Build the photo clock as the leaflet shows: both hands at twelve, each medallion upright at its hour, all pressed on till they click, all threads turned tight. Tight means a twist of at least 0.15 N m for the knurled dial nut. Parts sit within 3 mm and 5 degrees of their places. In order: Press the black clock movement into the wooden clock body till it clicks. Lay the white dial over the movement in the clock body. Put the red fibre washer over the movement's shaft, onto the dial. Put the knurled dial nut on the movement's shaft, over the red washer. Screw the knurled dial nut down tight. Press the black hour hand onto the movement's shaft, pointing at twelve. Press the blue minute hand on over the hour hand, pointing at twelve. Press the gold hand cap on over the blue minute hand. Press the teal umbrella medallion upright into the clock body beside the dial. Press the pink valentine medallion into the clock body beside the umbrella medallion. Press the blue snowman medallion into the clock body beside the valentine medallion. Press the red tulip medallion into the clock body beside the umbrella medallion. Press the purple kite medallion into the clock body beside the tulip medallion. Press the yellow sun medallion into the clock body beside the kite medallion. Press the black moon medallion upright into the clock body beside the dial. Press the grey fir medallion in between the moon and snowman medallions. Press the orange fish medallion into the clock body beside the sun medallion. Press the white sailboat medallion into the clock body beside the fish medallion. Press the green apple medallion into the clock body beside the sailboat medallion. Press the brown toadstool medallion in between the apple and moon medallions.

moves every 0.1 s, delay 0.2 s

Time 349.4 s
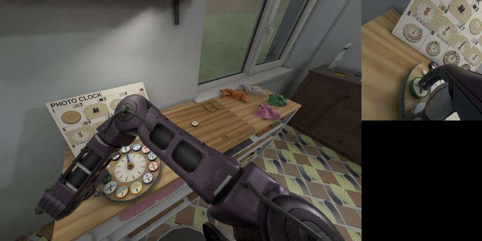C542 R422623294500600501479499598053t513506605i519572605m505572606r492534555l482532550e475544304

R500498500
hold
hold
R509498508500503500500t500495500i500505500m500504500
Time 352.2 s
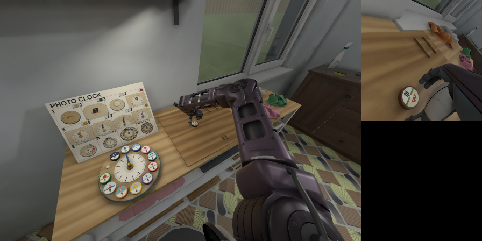C542 R521625388500600499572501569063t512501605i520577605m505577605r492534555l482532550e545549328

R499499499
hold
hold
hold
hold
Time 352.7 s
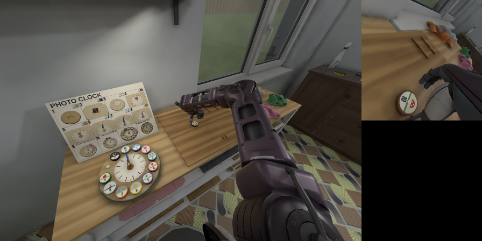C542 R521625388500600500573500569063t512501605i520577605m505577605r492534555l482532550e546549328

hold
R498508500t500504500i500495500m500495500
R498517501
R499521501i500495500m500495500e496519502
R500517500t500504500i500495500m500495500e497516501
R500509499t500504500i500495500m500495500e501510499
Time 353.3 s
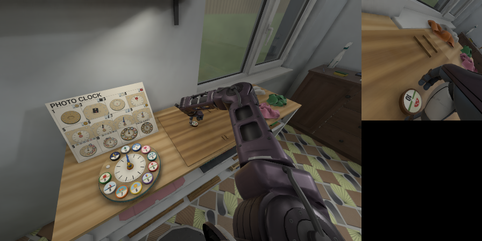C542 R521630389500600500572501569055t513505605i520572605m505572605r492534555l482532550e544553329

Ri500495500m500495500
Rt500504500i500495500m500495500
R500499499t500504500i500495500m500495500
Rt500504500i500495500m500495500
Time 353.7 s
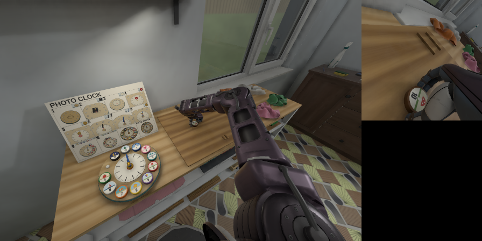C542 R521632389500600500572500569045t513509605i520566605m505566605r492534555l482532550e544555329

Rt500499500i500495500m501500500
Rt500507499i500497499m500497499l500501499
Rt501516498i499494499m500494498r500500498l501500498
Rt502524496i499492498m500490497
R500498499t502522496i499491498r500500497l501500498
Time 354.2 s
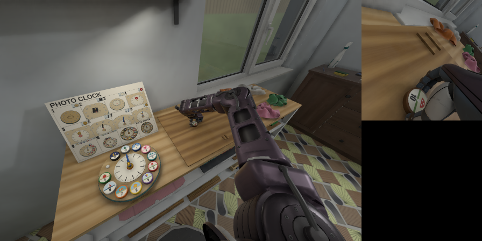C542 R521632389500600500572500569040t513511604i520563605m505564605r492534554l482533549e544555329

R500491499t502522496i499488498m500488497l501500498
R500482499r500500498
R499474499t501522496r500500498l500500498
R499472498
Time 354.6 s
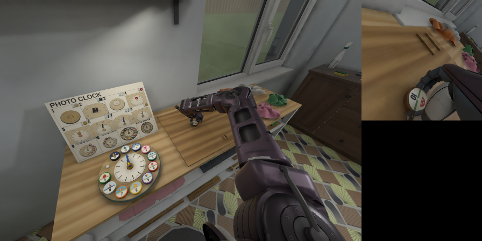C542 R521630389500600500572500569039t513511605i520563605m505563605r492533552l483533547e545553328

R499480498r500500498l500500498
R500491499
Rr500500498l500501498
hold
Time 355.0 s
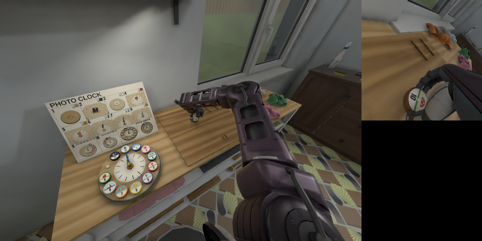C542 R521622389499600500572500569039t513511605i520562605m505563605r492533550l482533545e547549328

hold
R491498493500494500500r500501499l500501499
R481497486500487500500e504491498
R467495476500476500500
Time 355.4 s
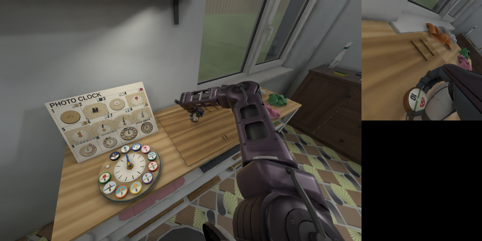C542 R520622388500600500571500570039t513511605i520562605m505563605r492533548l482534543e547549328

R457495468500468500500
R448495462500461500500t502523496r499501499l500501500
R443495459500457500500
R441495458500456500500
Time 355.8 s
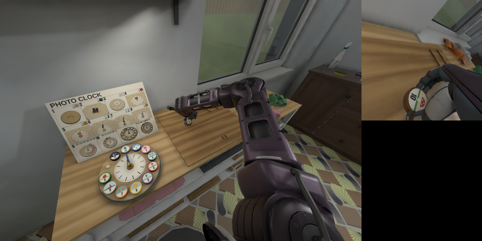C542 R504621377500600500538500592039t513511605i520562605m505563605r492534548l482535543e549546327

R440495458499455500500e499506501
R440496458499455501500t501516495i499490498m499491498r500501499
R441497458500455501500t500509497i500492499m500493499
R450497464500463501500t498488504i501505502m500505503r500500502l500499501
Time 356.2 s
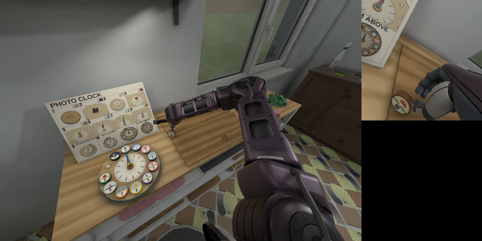C542 R482619362501600500480500598005t514533601i519551603m505551602r491535547l482535543e548547328

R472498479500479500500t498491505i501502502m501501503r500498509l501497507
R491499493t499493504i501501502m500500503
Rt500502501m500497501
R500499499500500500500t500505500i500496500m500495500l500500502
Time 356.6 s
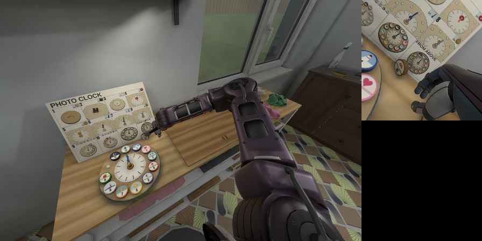C542 R469619353501600500449500586011t513527604i520551605m506551605r492534554l482533548e544547328

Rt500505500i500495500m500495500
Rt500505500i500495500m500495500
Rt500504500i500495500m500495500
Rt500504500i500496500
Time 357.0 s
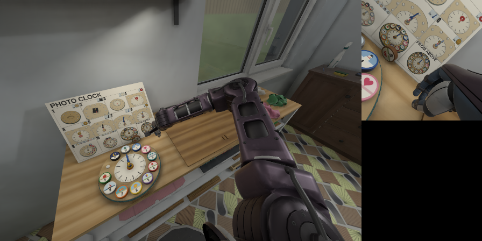C542 R469619353501600500449500586001t513532604i520546606m505545605r491534556l482532550e543547328

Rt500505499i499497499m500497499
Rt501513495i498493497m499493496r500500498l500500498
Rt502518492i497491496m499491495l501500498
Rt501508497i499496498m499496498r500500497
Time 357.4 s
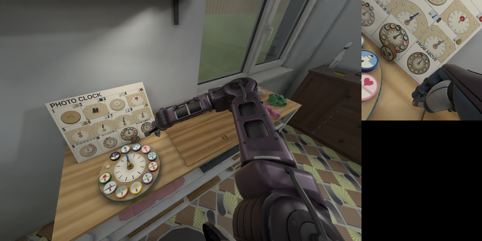C542 R469619353500600500449500586000t513536604i520542605m505542605r491534555l482533549e543547328

Rt500503499i499498500m500498499l501500499
Rt500496501i501507502m499496496
Rt499481503i501522503m499490484r500501500
Rt499463502i498537501m499491470r500500501l500500501
Rt498461499i493540497m500498464r500500502
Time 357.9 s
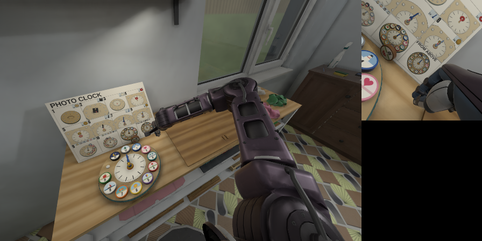C542 R469619353500600500449500586000t513534605i520545606m505540603r492534553l483532548e543547328

Rt500470496m501503477
Ri495515496r500500502l500500501
Rt501493498m501502497l500500501
Rm500502497
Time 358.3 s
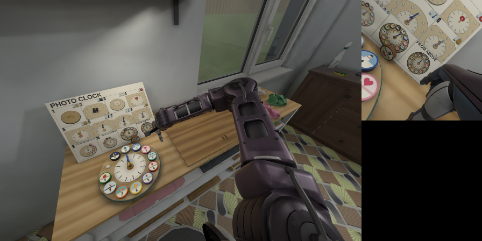C542 R469619353500600500449500586053t512494604i514584606m505535566r492534555l482532549e543547328

Rt500503501i499498501
R496500498501493497500t500514501i499488501
R490499496503484494500t500514501
R484499494506474490500t500506501i500496501
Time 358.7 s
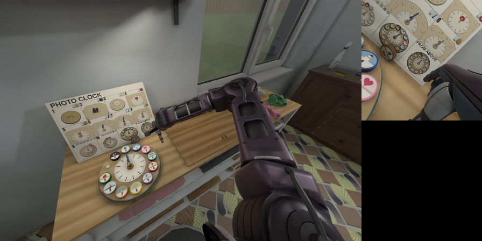C542 R469619353501600500448500586058t512491604i513587605m505537562r492534556l482532550e543547328

R480499493509466487500t501515500i501484500m500500499r500500499l500501499
R478499491511461486500t500505500i500494500m501500500r500500499l500501500
R477498491513459488500t501522498i502478498m500500498r500500498l500500499e483494500
R478499490515459490500t500496499i500504499m500500499r500500499e486497500
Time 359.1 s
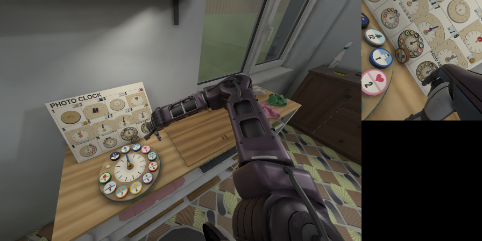C542 R463619351513598512421503561033t513508605i513571606m505537562r492534555l482533549e536544329

R479499491516459492500t500492500i500508500m500500501r500500501l500500501e491504501
R476502492517459494500
R472506494517462496500
R469510495517465498500
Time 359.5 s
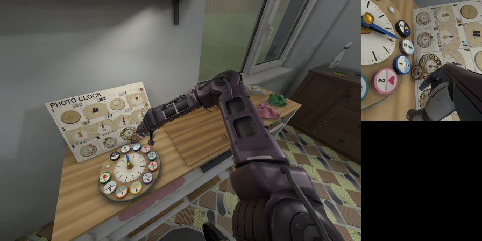C542 R455618349512591539401508511034t513508605i513571606m505537562r492534555l482533549e531544329

R468511497515470500500
R472511498513476501500
R477508499510482502500
R485505499506488502500
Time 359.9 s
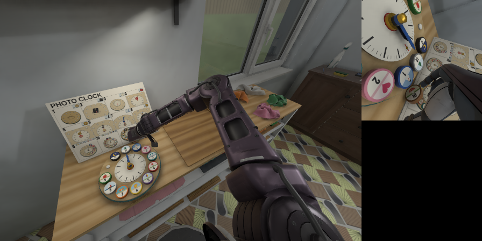C542 R443622348491581558406513469039t513504605i513574606m505537563r492534556l482533550e522547329

hold
hold
hold
hold
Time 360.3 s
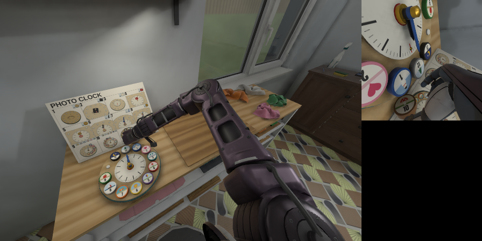C542 R437624348481576562411513457039t513504605i513574606m505537563r492534556l482533550e520549329

hold
R500500500
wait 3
R498506504
R497513510
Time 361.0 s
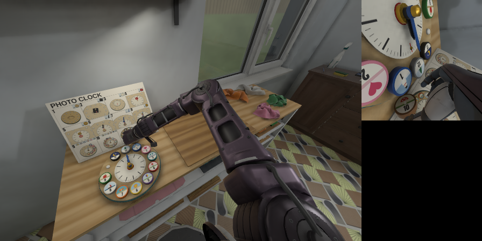C542 R437624348481576562411513457039t513504605i513574606m505537563r492534556l482533550e520549329

R496517513
R496515511
R496512509
R497508506
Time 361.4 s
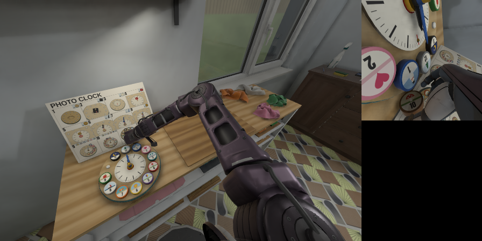C542 R436630353481576562411513457039t513504605i513574606m505537563r492534556l482533550e517552328

R498504503
hold
hold
R500499499
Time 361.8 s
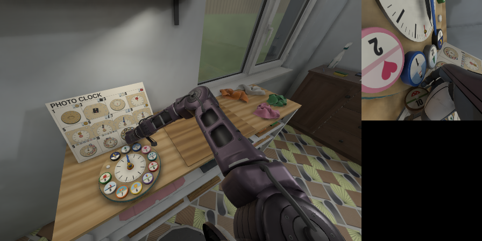C542 R435632355481576562411513457039t513504605i513574606m505537563r492534556l482533550e515554328

hold
Rt500502500i500497500
hold
Ri500497500
Rt500502500i500497500
Ri500496500
Rt500497500
Ri500496500
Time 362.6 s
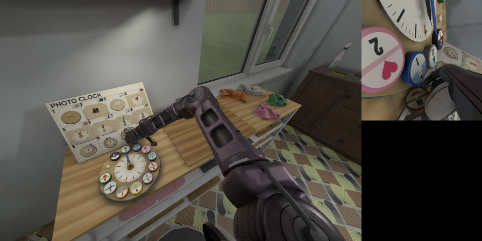C542 R435632355481576562411513457035t513506605i513570606m505537563r492534556l482533550e515554328

Ri500495500
Rt500498500
Rt500498500i500494500
Rt500498500i500494500
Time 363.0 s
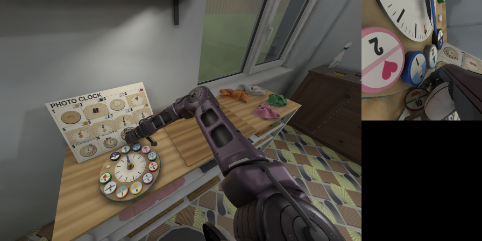C542 R435632355481576562411513457035t513503605i513565606m505537563r492534556l482533550e515554328

Rt500498500i500494500
Rt500498500i500493500
Rt500498500i500493500
Rt500498499i500493499
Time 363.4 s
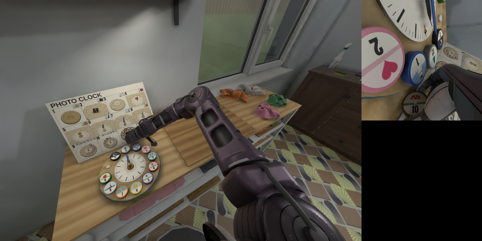C542 R435632355481576562411513457034t513501605i513559606m505537563r492534556l482533550e515554328

Rt500507501i501493498m500500499r500500499l500500499
Rt500518500i502488495m500500497r500500498l500500498
Rt501526500i503483493r500500497l501500498
Rt501524499i503482493m500500497l501500498
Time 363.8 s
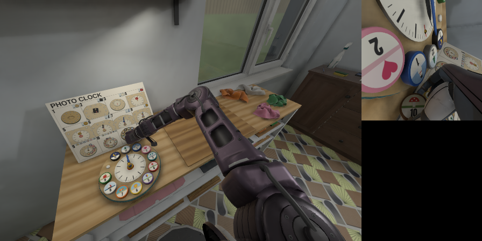C542 R435632355481576562411513457033t513499605i513553605m505537562r492534555l482533550e515554328

Rm500500497r500500498l501500498
Rr500500498
Rt502521499i502480492m500500497r500500498l500500498
hold
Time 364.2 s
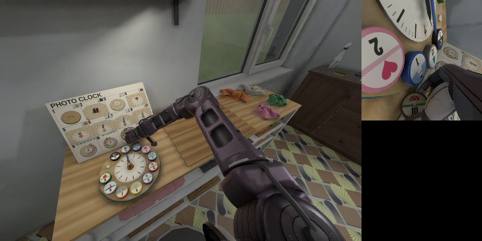C542 R435632355481576562411513457031t512502605i515554605m505537558r492534552l483533547e515554328

Rm500500498r500500498l500500498
R500498499t503521499m500500498r500500498
R500494499
R500488498t504521499m500500498r500501498l500501499
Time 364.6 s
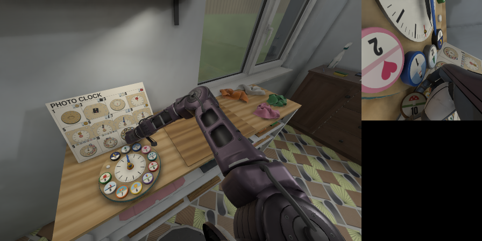C542 R435632355481576562411513457031t512502605i516554605m505537555r492533550l482533545e515554328

R501481496
R502478495
R502479495
R501485495m500501499r500501499l500501499
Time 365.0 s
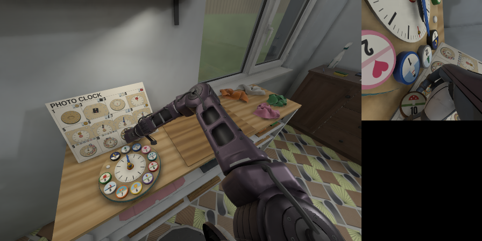C542 R436627354481576562411513457031t514502605i517554605m506537553r492534548l482534544e516549328

R500492497
hold
hold
hold
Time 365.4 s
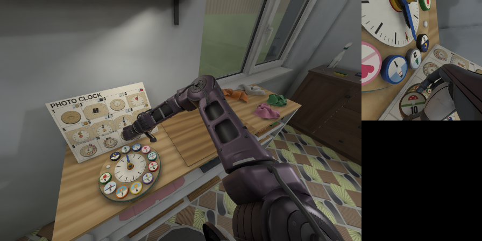C542 R436622353481576562411513457031t515502605i517554605m505538552r492535547l482535543e517545328

R509497499496508498500
R519495500490516497500e510490500
R532491502483525497500t503522499r499501500e523492502
R539490503478530497500e536502504
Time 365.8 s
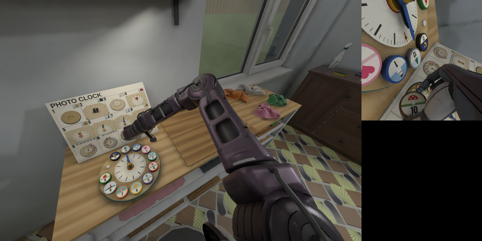C542 R440621353489580559407513465031t515502605i517554605m505538552r492535547l482535543e519543328

R545488504474533499500e544503503
R547490504474533501500
R546491505475534504500
R546493505475534507500
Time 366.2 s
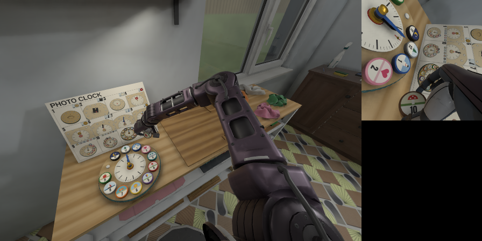C542 R459617354510596526401509508032t517501605i516554605m505538552r491536547l482535543e533543329

R544498506476533510500
R544502507477533512500
R543505508479533514500e546512488
R543506508481533516500e547511484
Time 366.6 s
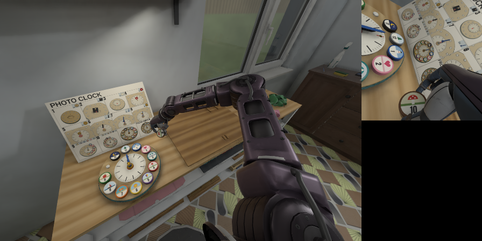C542 R474616356503600495410505544032t517501605i516554605m505538552r491536547l482535543e551546326

R544507507483533518500
R544507506485532520500e550521476
R544507505487531522500
R543509504490530522500i499481493
